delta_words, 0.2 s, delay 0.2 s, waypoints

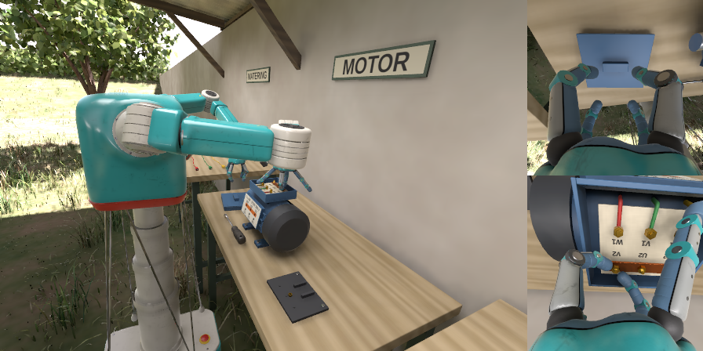R 88 330 846, 0 100 0, 30 0 95, 15, tips 0 -14 111, 95 0 110, 0 14 111, -96 0 108. L -110 396 1134, 1 100 0, 86 -1 -50, 64, tips 0 38 123, 38 0 123, 0 -39 123, -38 0 123. Base. Camera 1291, 2 32 95, 100 -5 0

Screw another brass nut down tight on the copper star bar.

R away 1 tipaway 0 close 7t500504500i501500499m500495500r500500500 L right 0t500500500i501500500m500500500r499500500 B500500500
